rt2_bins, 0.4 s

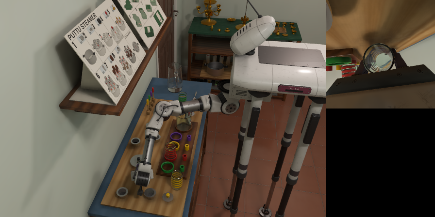R 656 315 832, 25 -72 -64, 94 33 -1, 57. Base. Camera 277 1387 2113, 18 -78 -60, -98 -21 -2

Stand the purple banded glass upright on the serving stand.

0 120 107 184 147 153 148 146 128 128 128
